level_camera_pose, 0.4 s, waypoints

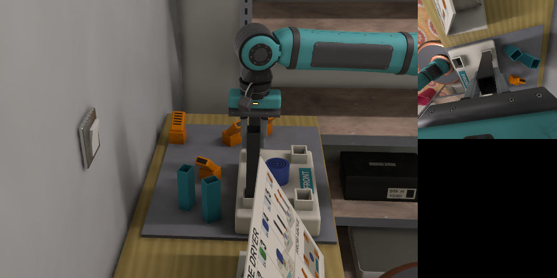R 86 636 1121, -1 100 0, -100 -1 8, 29. Base. Camera 873, -1 49 87, 100 2 0
R521659530499600500400499508029 B500500500

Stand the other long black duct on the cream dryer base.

R521663530500600500400500508068
